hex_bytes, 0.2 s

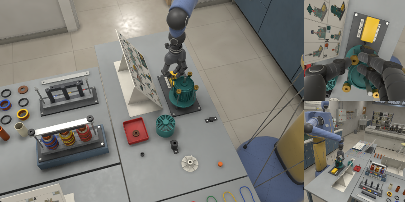R 111 1154 941, 0 100 0, 90 0 44, 13, tips 0 -18 177, 15 17 178, -15 17 178. Base. Camera 1357, 0 83 56, 100 0 0

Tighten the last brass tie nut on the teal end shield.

8008008007FF802371EA9800800800800800800800800800800800800
